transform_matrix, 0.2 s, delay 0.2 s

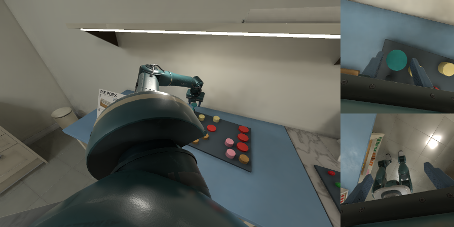R 327 -130 403, 0 0 -100, 0 -100 0, 110. L 395 705 112, 22 33 -92, 78 -63 -4, 58. Base. Head 75 39. Camera 51 83 571, 20 76 -62, 97 -25 0
right matrix: 1.000 0.000 0.000 0.327 0.000 -1.000 0.002 -0.130 0.000 -0.002 -1.000 0.403; gripper: 0.110
left matrix: 0.589 0.778 0.221 0.395 0.707 -0.628 0.325 0.705 0.391 -0.035 -0.920 0.112; gripper: 0.058
base: 0.000 0.000 0.000
head: 1.316 0.674

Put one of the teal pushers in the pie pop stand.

right matrix: 1.000 0.000 0.000 0.327 0.000 -1.000 0.003 -0.131 0.000 -0.003 -1.000 0.403
left matrix: 0.588 0.778 0.222 0.395 0.708 -0.627 0.325 0.705 0.392 -0.034 -0.919 0.109; gripper: 0.035
head: 1.314 0.674
